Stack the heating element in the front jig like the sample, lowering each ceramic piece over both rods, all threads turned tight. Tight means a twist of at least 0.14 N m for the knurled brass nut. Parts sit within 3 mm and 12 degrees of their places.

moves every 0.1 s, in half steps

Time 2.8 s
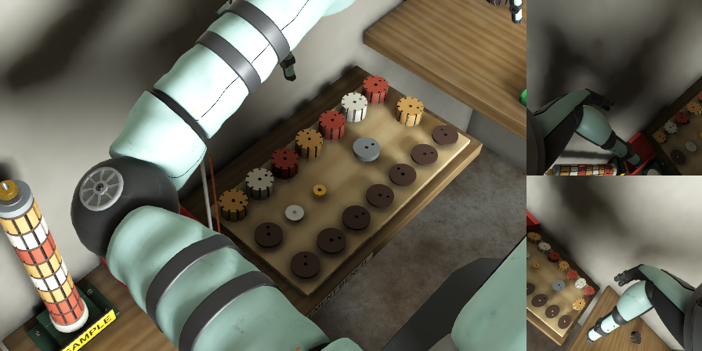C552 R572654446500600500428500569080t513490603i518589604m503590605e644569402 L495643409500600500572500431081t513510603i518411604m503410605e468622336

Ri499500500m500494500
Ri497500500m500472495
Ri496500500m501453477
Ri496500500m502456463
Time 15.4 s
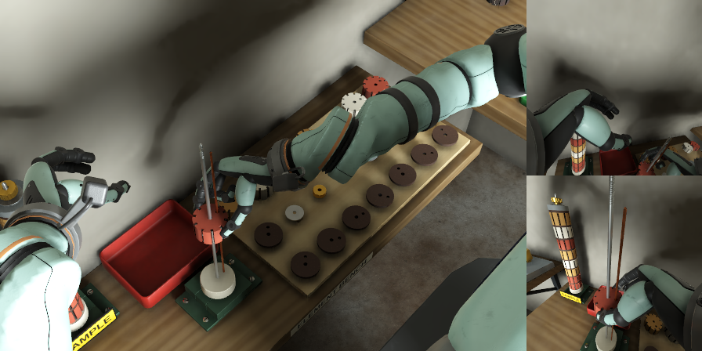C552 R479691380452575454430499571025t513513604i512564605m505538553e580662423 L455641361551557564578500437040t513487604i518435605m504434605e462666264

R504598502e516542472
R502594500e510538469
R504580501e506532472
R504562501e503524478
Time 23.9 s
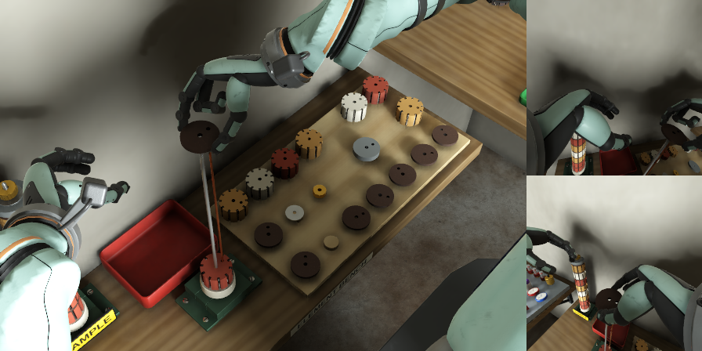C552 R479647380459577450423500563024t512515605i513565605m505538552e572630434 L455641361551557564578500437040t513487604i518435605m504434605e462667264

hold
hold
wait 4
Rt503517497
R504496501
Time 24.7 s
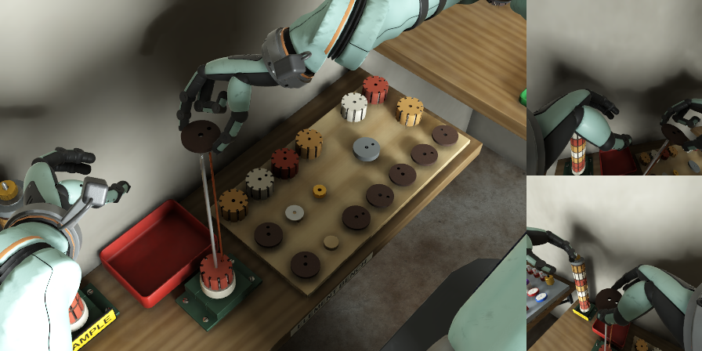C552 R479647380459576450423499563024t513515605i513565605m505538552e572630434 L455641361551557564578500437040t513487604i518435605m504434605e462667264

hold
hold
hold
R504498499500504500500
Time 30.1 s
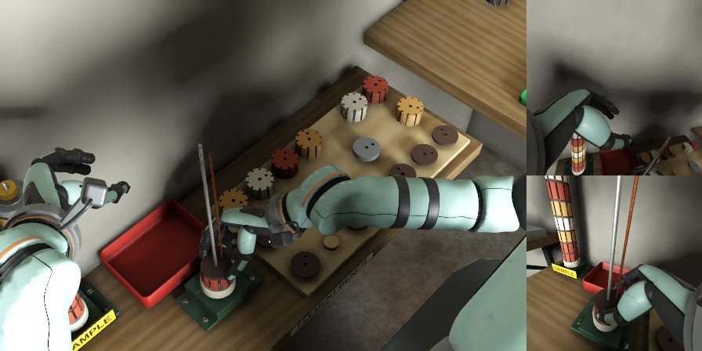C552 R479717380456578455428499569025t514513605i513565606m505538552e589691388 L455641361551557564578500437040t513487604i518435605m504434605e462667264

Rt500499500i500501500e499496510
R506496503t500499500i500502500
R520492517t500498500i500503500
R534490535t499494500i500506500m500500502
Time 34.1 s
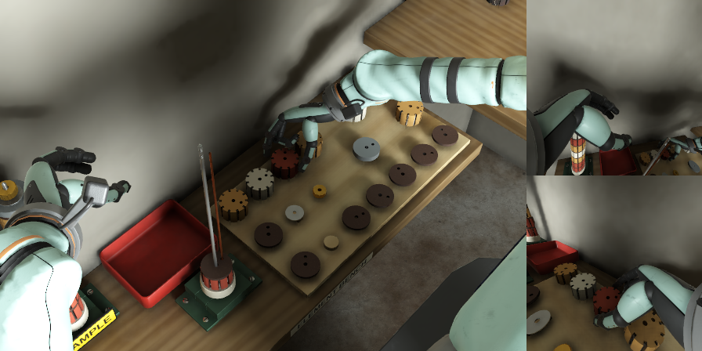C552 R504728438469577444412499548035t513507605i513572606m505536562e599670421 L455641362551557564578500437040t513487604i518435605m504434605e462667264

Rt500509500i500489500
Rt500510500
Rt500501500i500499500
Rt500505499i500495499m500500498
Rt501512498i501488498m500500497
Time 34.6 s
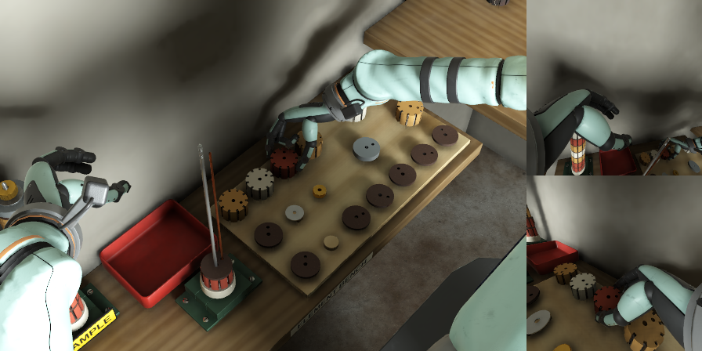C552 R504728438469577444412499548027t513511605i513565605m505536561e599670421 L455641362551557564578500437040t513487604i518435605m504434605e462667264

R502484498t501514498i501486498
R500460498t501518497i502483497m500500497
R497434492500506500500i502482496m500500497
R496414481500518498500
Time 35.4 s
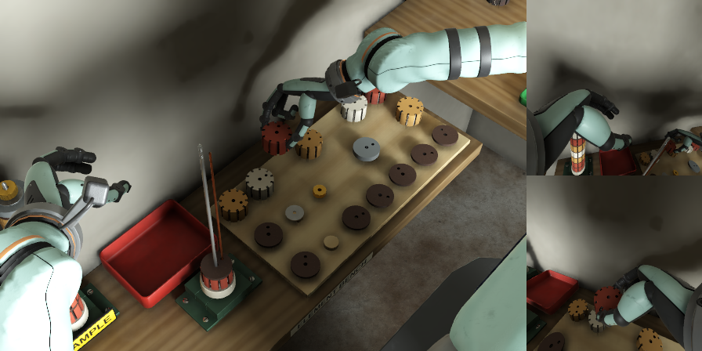C552 R501702429456577453427500568025t512512605i513564605m505537555e610658429 L455641362551557564578500437040t513487604i518435605m504434605e462667264

R487428462500538500500
R487428462500538502500
R487426460500536502500
R486422456500536502500
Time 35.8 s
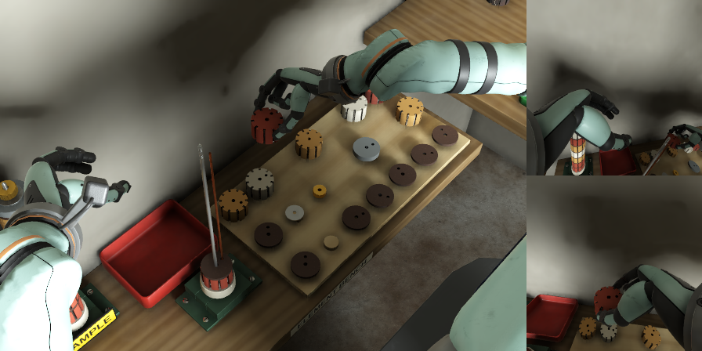C552 R497685420443577470452499588025t512512605i513564605m505538553e607667424 L455641362551557564578500437040t513487604i518435605m504434605e462667264

R482418453500532500500
R480412449498524500500
R479408447498514500500e412494493
R479408447500506500500e410482494
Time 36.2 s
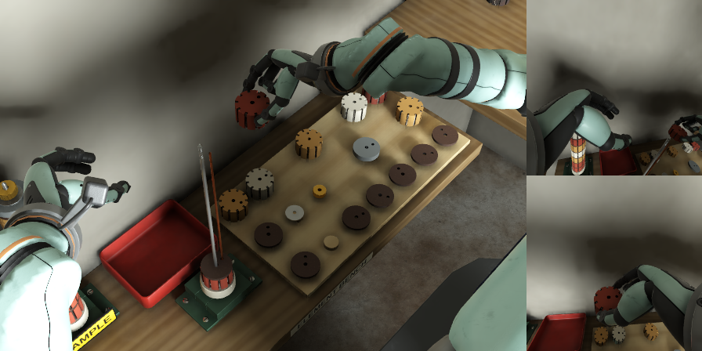C552 R493668411439576479466499594025t512512605i513564605m505538553e590669420 L455641361551557564578500437040t513487604i518435605m504434605e462667264

R479408447500504500500e407478490
R480406449500504498500t503518497m500500499
R479410445500504498500
R478418439
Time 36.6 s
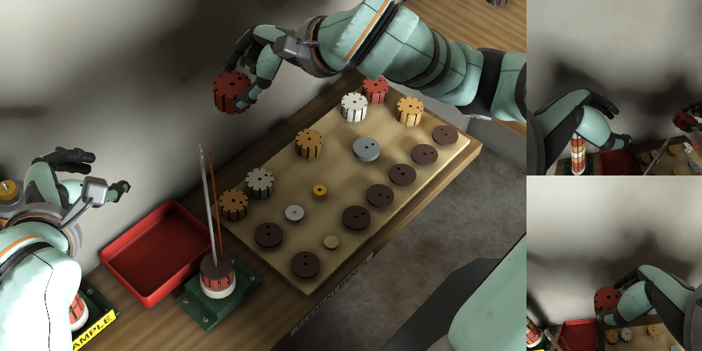C552 R487646398439577481470500595026t513512605i513564605m505538553e569664416 L455641362551557564578500437040t513487604i518435605m504434605e462667264

R473440430500502500500
R468472419
R473498428e455492458
R482512451
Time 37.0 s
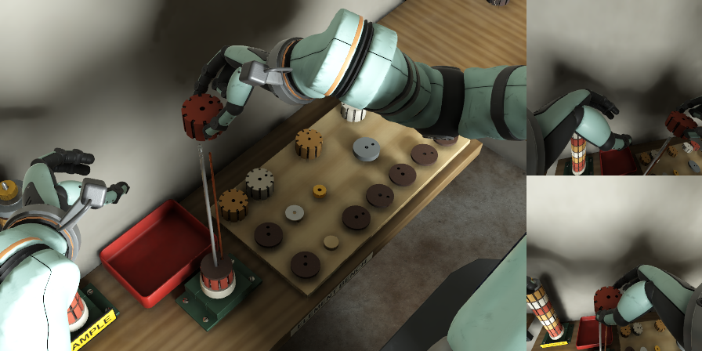C552 R480641382439577482471499596026t513512605i513564605m505538552e553661405 L455641361551557564578500437040t513487604i518435605m504434605e462667264

R493512475
hold
hold
hold
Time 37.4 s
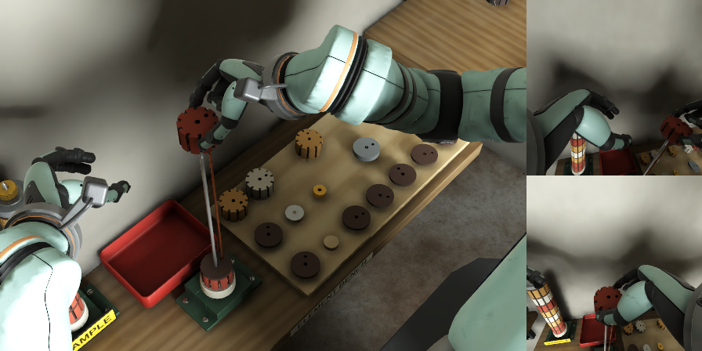C552 R479643380438577481471500596026t513512605i513564605m505537552e552661403 L455641362551557564578500437040t513487604i518435605m504434605e462666264

hold
hold
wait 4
R506496501
hold
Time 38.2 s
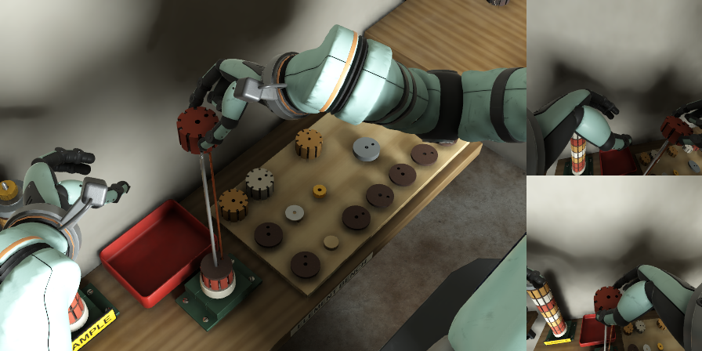C552 R479643380439577481470500596026t513512605i513564605m505537552e552661403 L455641361551557564578500437040t513487604i518435605m504434605e462667264

hold
hold
R504498501500502502500
R504502501500504502500
R504506501500504502500
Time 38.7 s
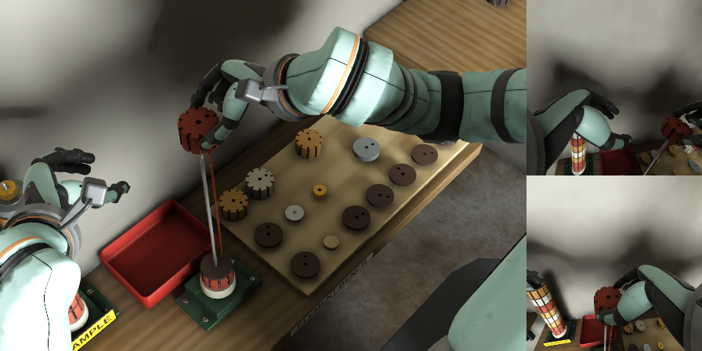C552 R479644381438576482472500596026t513512605i513564605m505538552e552661403 L455641361551557564578500437040t513487604i518435605m504434605e462667264

R504506501
R504506501
R504508501
R504508501
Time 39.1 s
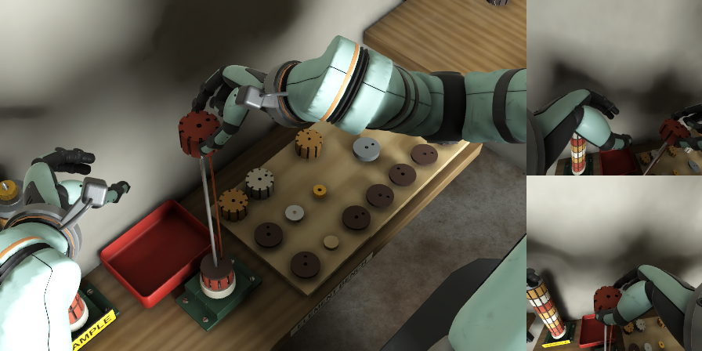C552 R479645381437576483473499596025t515512605i514564605m505537552e554662404 L455641361551557564578500437040t513487604i518435605m504434605e462666264

R502494500
Rt498518497
hold
hold
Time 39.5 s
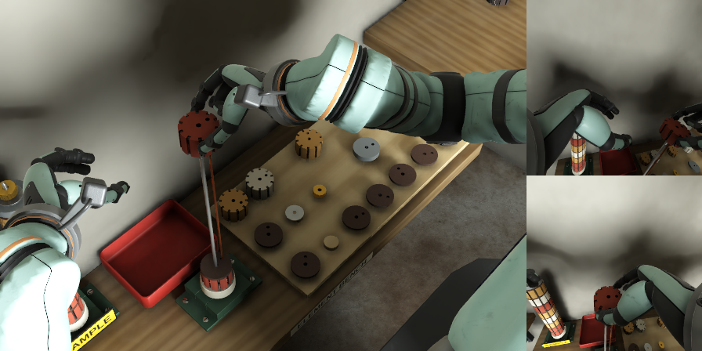C552 R479645381437576483473499596025t514512605i513564605m505538552e553662404 L455641361551557564578500437040t513487604i518435605m504434605e462667264

hold
hold
R504494501
R504490501
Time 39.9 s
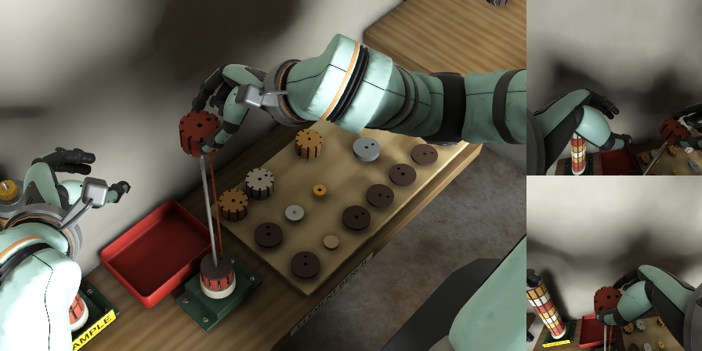C552 R479645381437576483473499596025t513512605i513564605m505537552e553662403 L455641361551557564578500437040t513487604i518435605m504434605e462667264

R504490499
hold
hold
hold
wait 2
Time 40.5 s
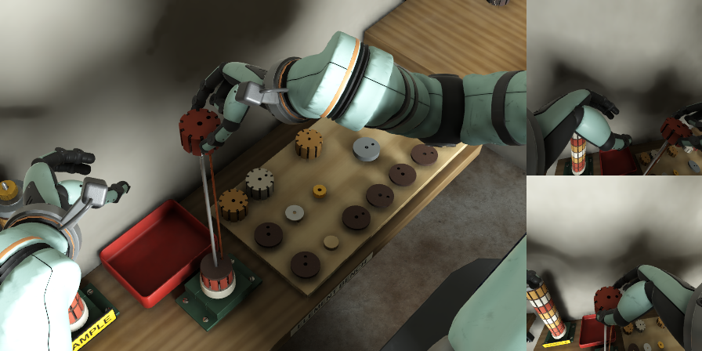C552 R479644381437576483473499596025t513512605i513564605m505538552e553662403 L455641361551557564578500437040t513487604i518435605m504434605e462667264

hold
R502494500498502500500
R500492500499502496500
R500494498499502496500
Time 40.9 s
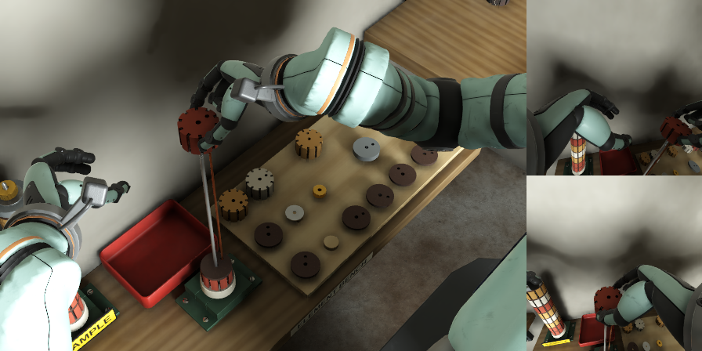C552 R479644381439577483474501596025t513512605i513564605m505538552e552662401 L455641361551557564578500437040t513487604i518435605m504434605e462667264

R502500500
R504504501
R506506501
R504506501
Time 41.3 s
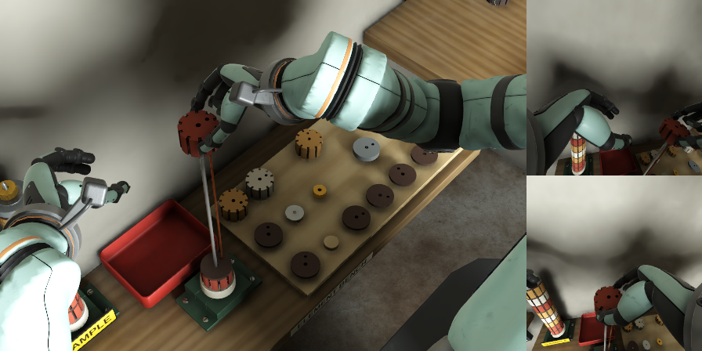C552 R479645381438577483474501597025t513512605i514564605m505538552e552663401 L455641361551557564578500437040t513487604i518435605m504434605e462666264

R504506499
R504496499
R502494500
hold
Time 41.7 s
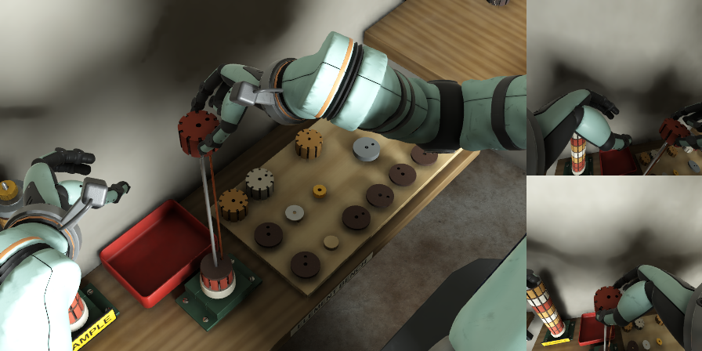C552 R479645381438577483474501597025t513512605i514564605m505538552e552663401 L455641361551557564578500437040t513487604i518435605m504434605e462667264

hold
hold
hold
R504488499
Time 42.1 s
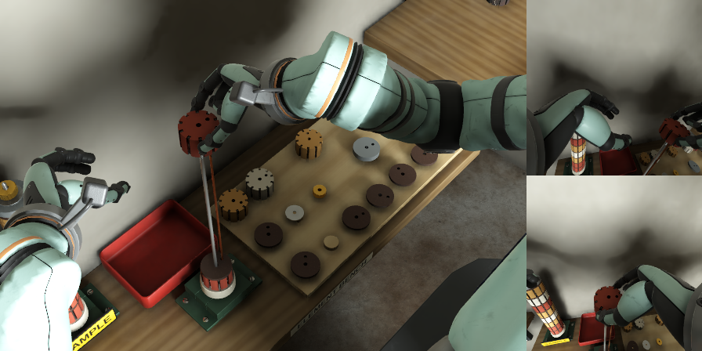C552 R479645381439577483474501597025t513512605i514564605m505538552e552663401 L455641361551557564578500437040t513487604i518435605m504434605e462667264

R502482498
hold
R504494501
hold
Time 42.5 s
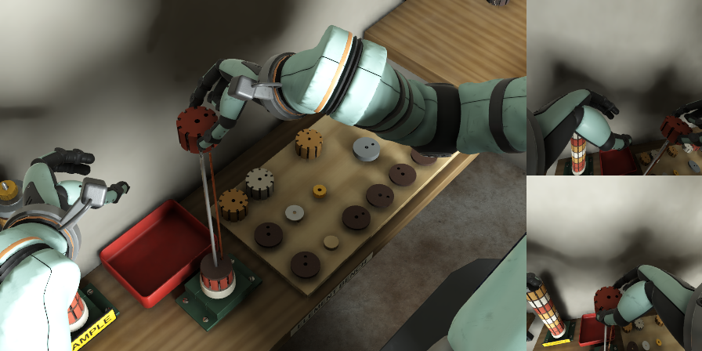C552 R479643381439577483474501597025t513512605i514564605m505538552e551663399 L455641361551557564578500437040t513487604i518435605m504434605e462667264

hold
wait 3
R504496499
R504498499500500498500
R504502499
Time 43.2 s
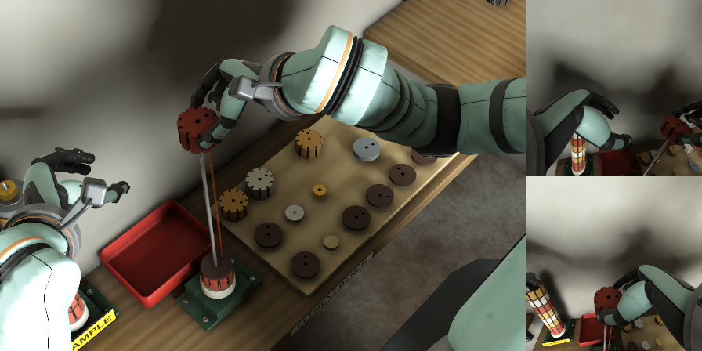C552 R479643381439577483474501597025t513512605i514564605m505538552e551663399 L455641361551557564578500437040t513487604i518435605m504434605e462667264

R504504499
R504506499
R504508501
R504506501
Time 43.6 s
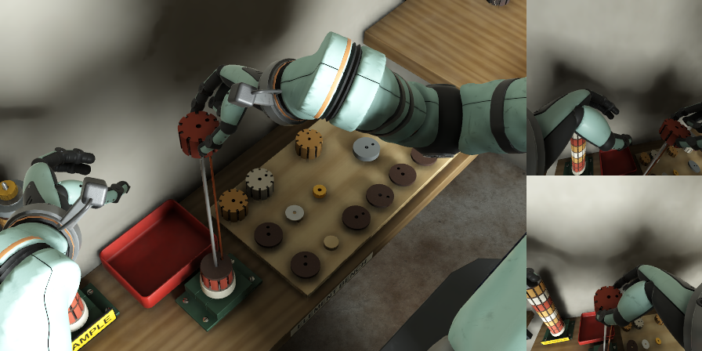C552 R479645381439577483474501597025t514512605i514563605m505538552e552664400 L455641361551557564578500437040t513487604i518435605m504434605e462666264

R504494499
hold
hold
hold
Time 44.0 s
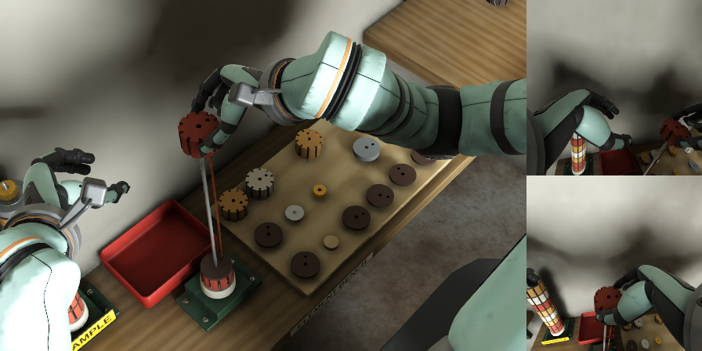C552 R479645381439578483474501597025t513512605i514564605m505538552e552664399 L455641361551557564578500437040t513487604i518435605m504434605e462667264

R504496501
hold
R504494501
R504488501
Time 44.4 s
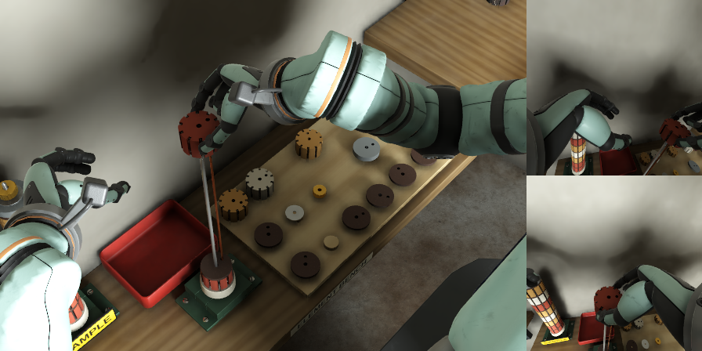C552 R479645381439578483474501597025t513512605i514564605m505538552e551664399 L455641361551557564578500437040t513487604i518435605m504434605e462667264

R504484499
R504488499
hold
hold
hold
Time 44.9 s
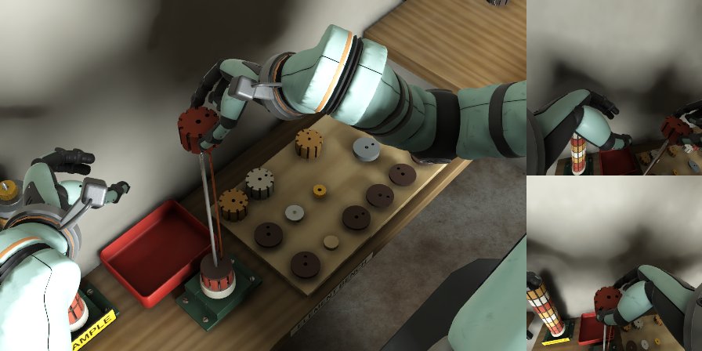C552 R479643381439578483474501597025t513512605i514564605m505537552e550664398 L455641361551557564578500437040t513487604i518435605m504434605e462666264

hold
hold
Rt503518497i501484497
hold
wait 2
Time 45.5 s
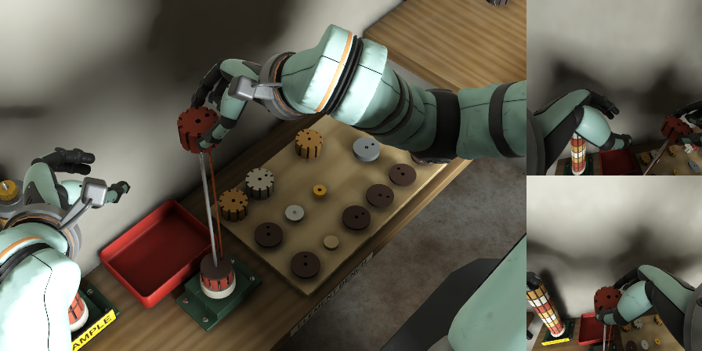C552 R479643381439578483474501597025t514513605i513564605m505537552e551664398 L455641361551557564578500437040t513487604i518435605m504434605e462667264

R502496498
R501498496502498500500
R501498494t500518496
R502498496500498502500
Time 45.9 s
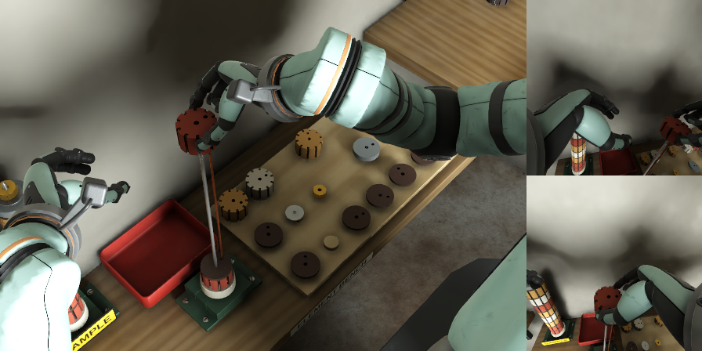C552 R479643380439578483473500596025t514513605i513564605m505538552e550663398 L455641361551557564578500437040t513487604i518435605m504434605e462667264

R504502499
R504504499
R504504499
R504504501
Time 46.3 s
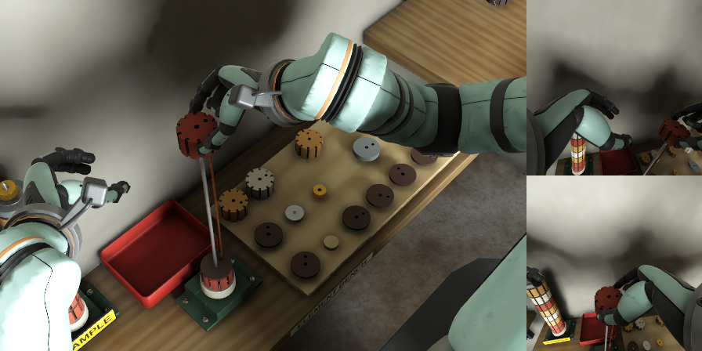C552 R479645380439577482473500596025t513513604i513564605m505538552e551663400 L455641361551557564578500437040t513487604i518435605m504434605e462667264

R504506501
R504504501
R504500499
hold
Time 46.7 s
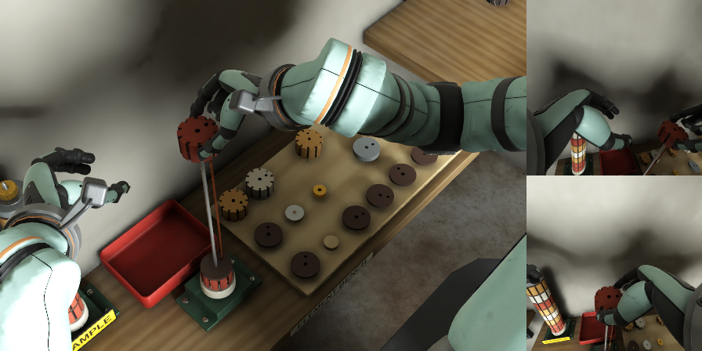C552 R479646380439577482473501596025t513513604i513564605m505538552e552664401 L455641361551557564578500437040t513487604i518435605m504434605e462667264

hold
R502510500
R502526500
R504532501e519500525
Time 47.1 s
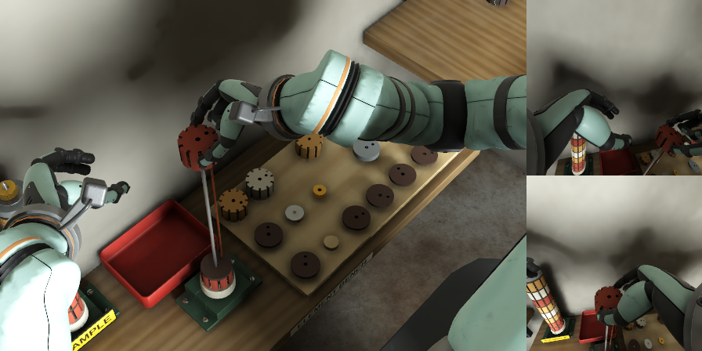C552 R478650380439577482473500596025t513513604i513564605m505538552e554664402 L455641361551557564578500437040t513487604i518435605m504434605e462667264

R504538501e521500525
R504562501
R504586501e545534508
R504598501e552552487
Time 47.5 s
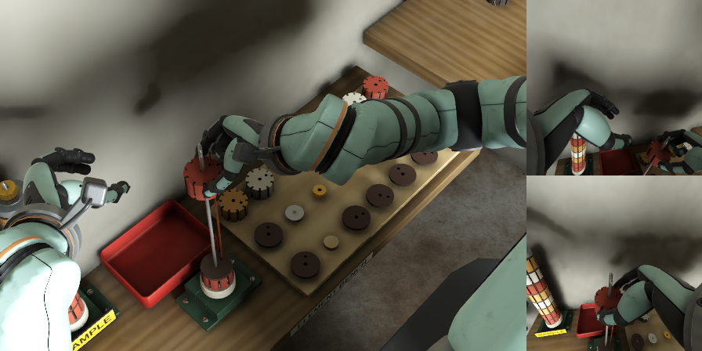C552 R478667380439577482473500596025t513513604i513564606m505538552e561668406 L455641361551557564578500437040t513487604i518435605m504434605e462667264

R504602501e554556475
R504602501e550550474
R504600501
R502600500
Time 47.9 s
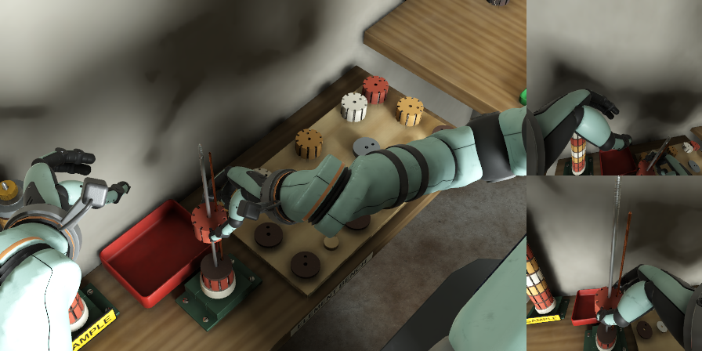C552 R479691380439577483473500596025t513513604i513564605m505538552e572678401 L455641361551557564578500437040t513487604i518435605m504434605e462667264

R502598500
R504586501t501516497i502482496e523514491
R504566501e518514486
R504542501
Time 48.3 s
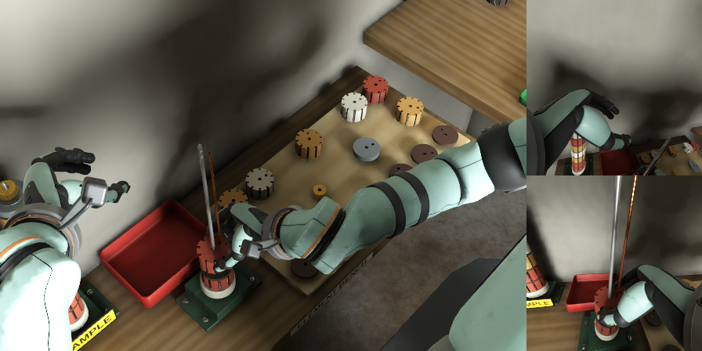C552 R479707380439577482473500596025t513513604i513564605m505538552e577681400 L455641361551557564578500437040t513487604i518435605m504434605e462666264

R502524500
R502508500
hold
hold
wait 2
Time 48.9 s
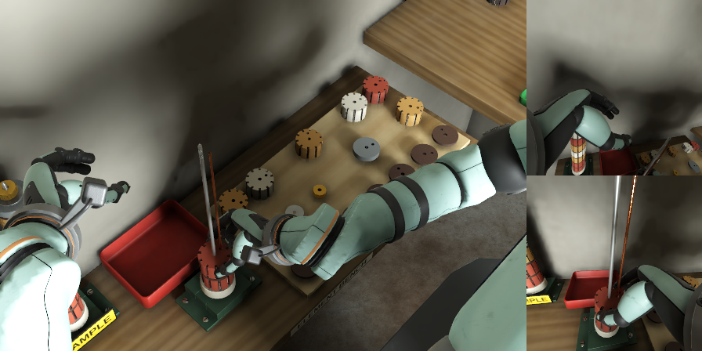C552 R479711380439577482473501596025t513513604i513564605m505538552e578682399 L455641361551557564578500437040t513487604i518435605m504434605e462666264

hold
R500496500
hold
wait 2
Rt501509499i500491499
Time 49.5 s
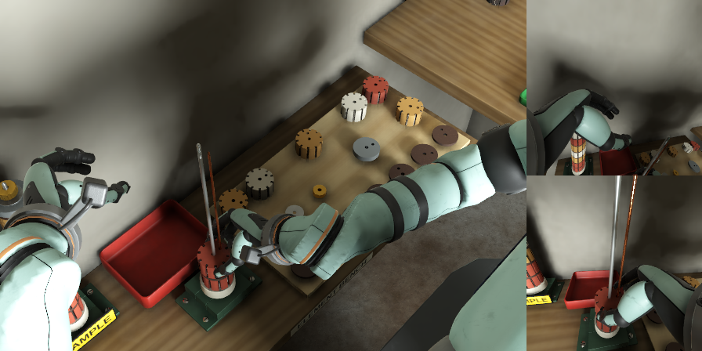C552 R478711380439577482473501596025t512513604i513564605m505538552e578682399 L455641361551557564578500437040t513487604i518435605m504434605e462666264

R502498500t501500500i500499500
Rt500499500i500501500
R506496501t500499500i500502500
R526496505t500499500i500502500
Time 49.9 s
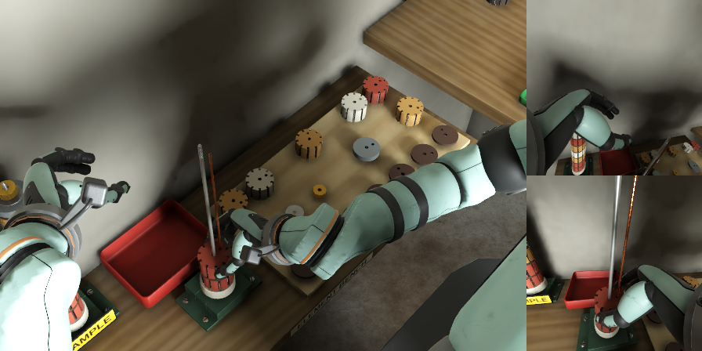C552 R479711380439577482473501596029t512510604i513566606m505538552e578682399 L455641361551557564578500437040t513487604i518435605m504434605e462666264

R549496514t500498500i500503500
R571500527500496500500t500496500i500505500m500499504e566498539
R586506537500490500500t500497500m500500505e583484557
R593512548500484500500m500500506e596466569
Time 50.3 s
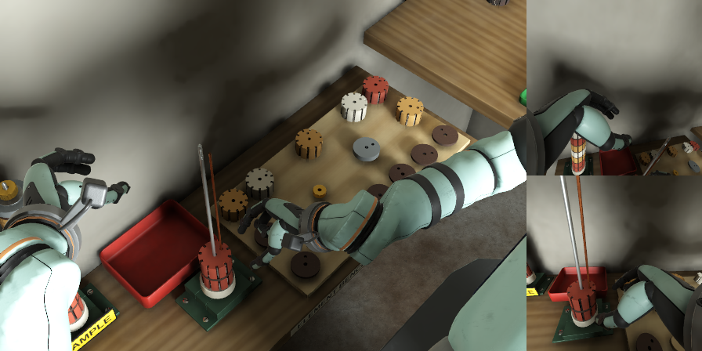C552 R490711384439577481471500596032t512508604i513570606m505537554e592681407 L455641361551557564578500437040t513487604i518435605m504434605e462667264

R591514558500478500500m500500505e599446577
R589516560500476500500m500500505e597430573
R589518560500476502500e593422560
R589518560500476502500m500500502e589418548
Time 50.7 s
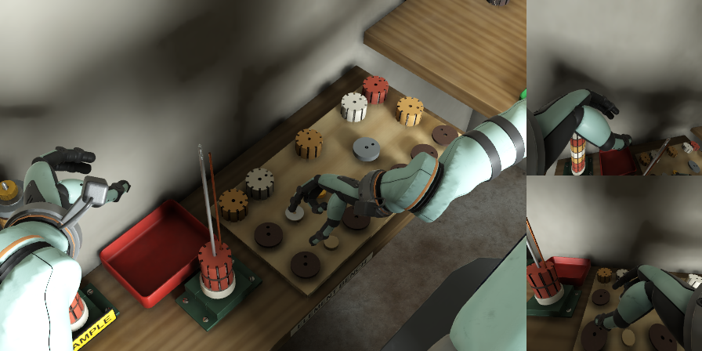C552 R510715396443577472456500590034t512507604i513571606m505537561e614667422 L455641362551557564578500437040t513487604i518435605m504434605e462666264

R589518560500476500500
R585516557500476500500
R580514555500478500500
R561510540498482500500
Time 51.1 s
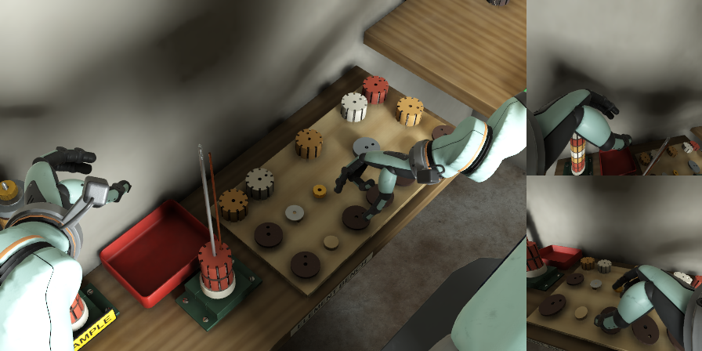C552 R530719409448577462440499580034t512507604i513571606m505537562e631652427 L455641362551557564578500437040t513487604i518435605m504434605e462667264

R539508523498488500500
R517502510
R506498503
hold
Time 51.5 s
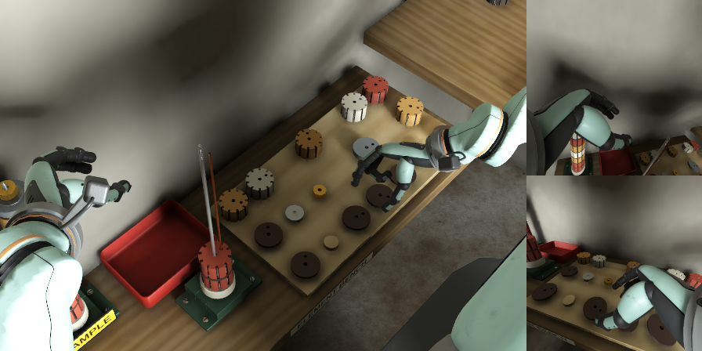C552 R537721414452577458434500575034t512507604i513571606m505537562e635648426 L455641362551557564578500437040t513487604i518435605m504434605e462666264

hold
hold
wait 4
R498498498
hold
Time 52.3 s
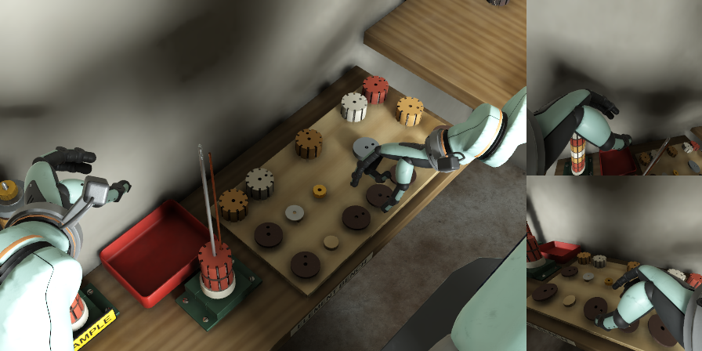C552 R537721414451576458434500575034t512507604i513571606m505537562e635649426 L455641362551557564578500437040t513487604i518435605m504434605e462666264

R500498498
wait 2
R491504491
R482514482e478520501
R480526481
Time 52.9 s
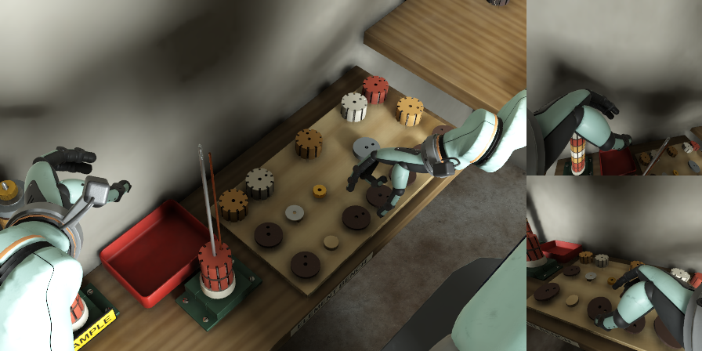C552 R535723412451576458434500575034t512507604i513571606m505537562e632651426 L455641362551557564578500437040t513487604i518435605m504434605e462666264

R482534484
R489530489
R499520496
R502508498
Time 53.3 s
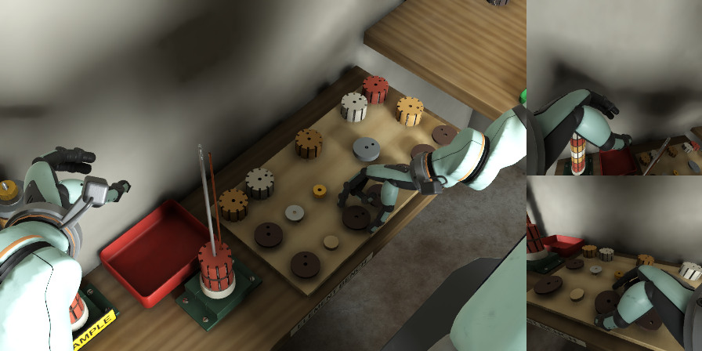C552 R532730410451576458434500575034t512507604i513571606m505537562e630658424 L455641362551557564578500437040t513487604i518435605m504434605e462666264

hold
hold
Rt501506500i500495500
Rt501511500i500490500
Rt500504500i500497500
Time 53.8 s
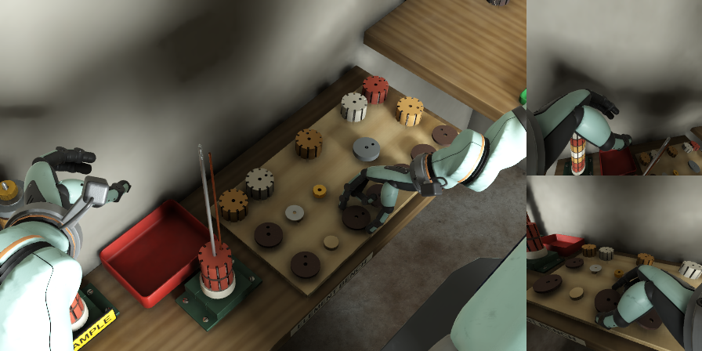C552 R532730410451576458434500575028t513511604i513567606m505537562e630658424 L455641362551557564578500437040t513487604i518435605m504434605e462666264

Rt501509499i501492499m500500498
Rt501514498i502487498m500500497
Rt501516497i502484497
R502486500t501517497i501483497m500500497
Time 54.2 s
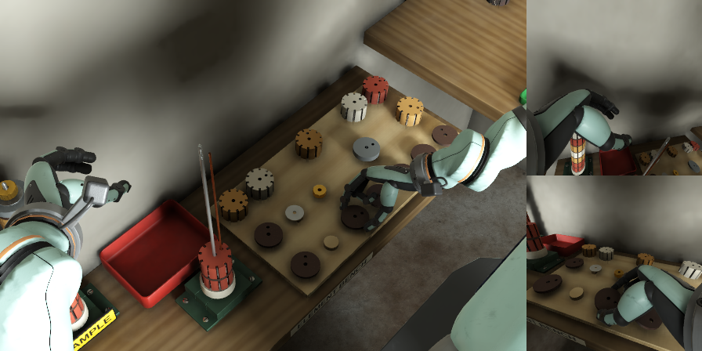C552 R532730410451576458434500575024t513514604i513565605m505537560e630658424 L455641362551557564578500437040t513487604i518435605m504434605e462666264

R502462498
R495436495500498500500m500500497
R485414490500496500500e487440535
R474404485500494500500e477436537
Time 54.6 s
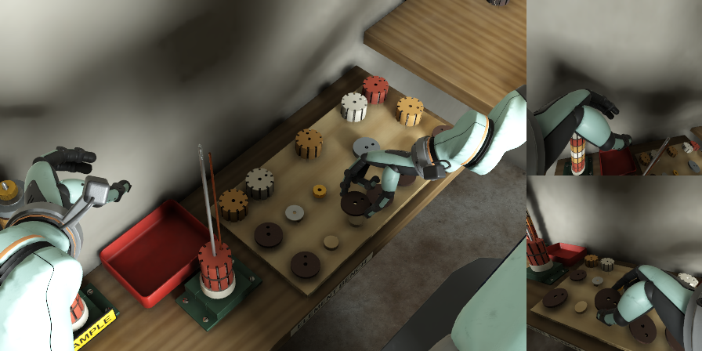C552 R531717409452577457433500575024t513514604i512565605m506537557e629649429 L455641362551557564578500437040t513487604i518435605m504434605e462666264

R463404477500492500500t501517497m500500498e465442536
R455406474500492500500e457448533
R453408474500492502500e454450528
R453408472500490502500m500500498e451452524
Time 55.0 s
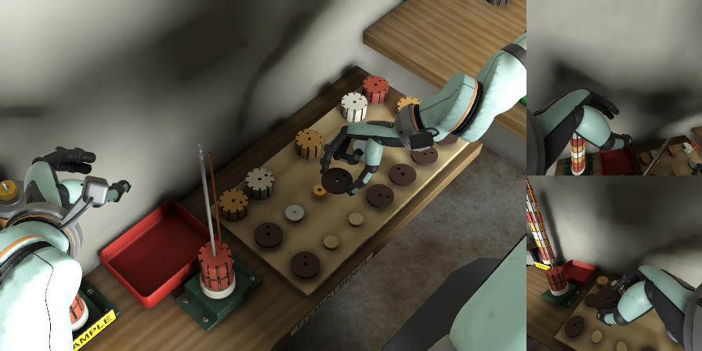C552 R521697404454577455429500571024t513514604i512565605m506537555e620637436 L455641362551557564578500437040t513487604i518435605m504434605e462667264

R453408472500490500500e449454520
R453408472500490500500e447448517
R453408472500490500500e446444515
R453408472498492500500e444444511
